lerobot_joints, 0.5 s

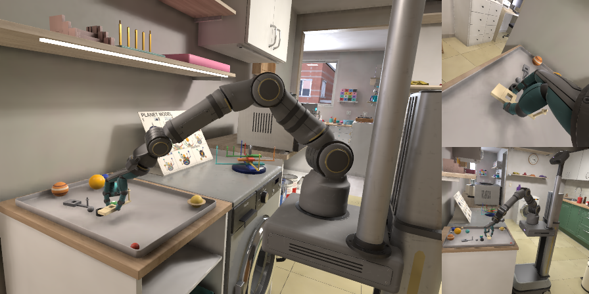R joints -32 41 3 83 -30 19 59, 554 330 44, -2 24 -97, 100 7 0, 13, tips 13 21 104, 12 56 105, 6 36 55. Torso joints 526. Base. Camera -19 799 348, 46 -87 -18, -88 -48 5
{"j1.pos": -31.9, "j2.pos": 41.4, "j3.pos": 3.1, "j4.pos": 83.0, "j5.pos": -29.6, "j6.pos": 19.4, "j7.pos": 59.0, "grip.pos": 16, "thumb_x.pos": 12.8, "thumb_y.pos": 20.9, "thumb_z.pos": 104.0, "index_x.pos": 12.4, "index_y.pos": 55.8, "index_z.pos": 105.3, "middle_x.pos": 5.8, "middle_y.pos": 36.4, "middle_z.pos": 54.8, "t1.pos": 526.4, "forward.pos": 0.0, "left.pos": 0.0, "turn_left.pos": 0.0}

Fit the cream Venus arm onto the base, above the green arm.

{"j1.pos": -39.6, "j2.pos": 24.7, "j3.pos": -13.0, "j4.pos": 100.8, "j5.pos": -33.2, "j6.pos": 23.6, "j7.pos": 78.7, "grip.pos": 0, "thumb_x.pos": 13.8, "thumb_y.pos": 36.7, "thumb_z.pos": 99.4, "index_x.pos": 15.4, "index_y.pos": 37.8, "index_z.pos": 99.3, "middle_x.pos": 5.8, "middle_y.pos": 37.5, "middle_z.pos": 53.0, "t1.pos": 526.4, "forward.pos": 0.0, "left.pos": 0.2, "turn_left.pos": 0.0}
